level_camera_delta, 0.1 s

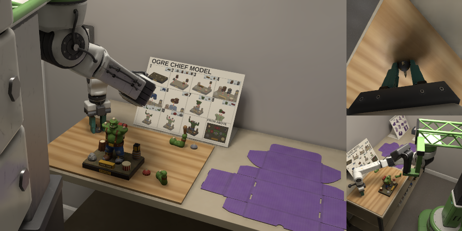R -255 788 1480, 0 100 0, 86 0 51, 33. Base. Camera 1651, 3 43 90, 100 -7 0

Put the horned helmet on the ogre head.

R500495499500500500496 B500500500
